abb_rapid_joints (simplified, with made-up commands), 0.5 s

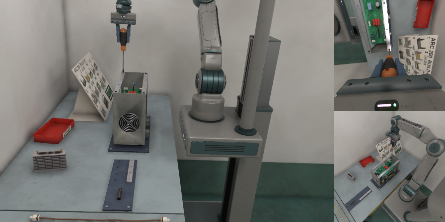R joints 90 24 86 93 -23 85 -91, 450 -184 405, 1 1 -100, 100 -2 1, 33. Torso joints 505. Base. Camera 320 1250 639, -6 -92 -38, -100 4 6
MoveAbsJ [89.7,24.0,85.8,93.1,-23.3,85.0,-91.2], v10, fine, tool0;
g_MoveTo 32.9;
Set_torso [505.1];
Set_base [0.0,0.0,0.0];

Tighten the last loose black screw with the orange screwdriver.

MoveAbsJ [83.1,14.6,69.7,92.8,-13.6,82.1,-43.4], v150, fine, tool0;
g_MoveTo 22.7;
Set_base [0.1,0.0,0.0];
